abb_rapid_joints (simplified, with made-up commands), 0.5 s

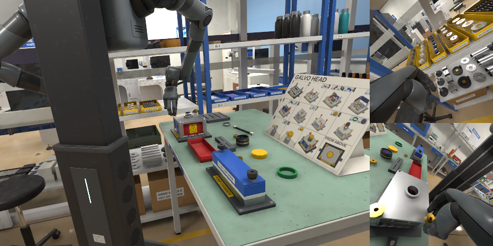R joints 80 30 -124 71 -47 69 27, 399 -100 107, 0 0 -100, -99 -11 0, 27, tips 17 25 123, 25 68 124, 6 68 124, -13 40 66. L joints -39 49 -24 121 -19 -59 96, 301 375 88, 0 -1 -100, -71 -70 1, 12, tips 16 -32 123, 25 -61 124, 6 -61 125, -13 -40 67. Torso joints 860. Base. Camera -687 -522 377, 91 31 -28, 30 -95 -8
T_ROB_R: MoveAbsJ [79.7,29.8,-124.1,70.6,-47.0,68.9,27.4], v10, fine, tool0;
T_ROB_R: g_MoveTo 27.0;
T_ROB_R: Set_thumb [17.1,24.9,123.3];
T_ROB_R: Set_index [25.5,68.2,124.3];
T_ROB_R: Set_middle [5.6,68.5,123.9];
T_ROB_R: Set_ring [-13.1,40.2,66.1];
T_ROB_L: MoveAbsJ [-39.3,49.4,-23.7,120.5,-18.9,-58.9,96.3], v10, fine, tool0;
T_ROB_L: g_MoveTo 12.4;
T_ROB_L: Set_thumb [16.4,-32.2,123.2];
T_ROB_L: Set_index [24.8,-61.1,124.1];
T_ROB_L: Set_middle [5.6,-61.0,124.5];
T_ROB_L: Set_ring [-13.1,-39.8,66.5];
Set_torso [860.5];
Set_base [0.0,0.0,0.0];

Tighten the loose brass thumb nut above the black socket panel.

T_ROB_R: MoveAbsJ [79.6,30.3,-124.1,71.0,-46.8,68.1,28.5], v10, fine, tool0;
T_ROB_R: g_MoveTo 19.2;
T_ROB_R: Set_thumb [17.1,28.9,123.3];
T_ROB_R: Set_index [25.5,64.2,124.3];
T_ROB_R: Set_middle [5.6,64.5,123.9];
T_ROB_R: Set_ring [-13.2,40.2,66.3];
T_ROB_L: MoveAbsJ [-39.3,49.4,-23.7,120.6,-18.9,-59.0,96.3], v10, fine, tool0;
T_ROB_L: Set_thumb [16.4,-32.3,123.2];
T_ROB_L: Set_index [24.6,-61.2,124.1];
T_ROB_L: Set_middle [5.6,-61.1,124.5];
T_ROB_L: Set_ring [-13.2,-39.8,66.6];
